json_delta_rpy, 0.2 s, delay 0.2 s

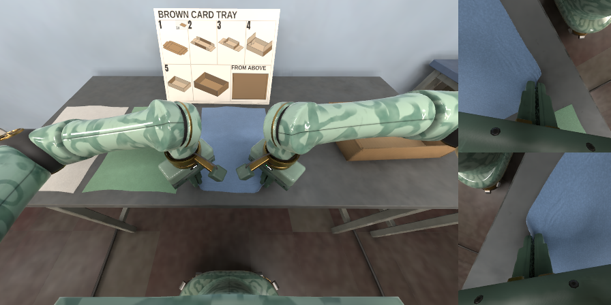R 414 -101 13, 0 1 -100, 73 69 1, 2. L 416 89 13, 0 0 -100, -68 73 0, 2. Base. Head 0 54. Camera 236 0 398, 58 0 -81, 0 -100 0

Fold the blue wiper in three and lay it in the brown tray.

{"right": {"position": {"x": 0.4, "y": 0.4, "z": 0.0}, "grip": 0.07}, "left": {"position": {"x": 0.4, "y": -0.4, "z": -0.5}, "grip": 0.06}}
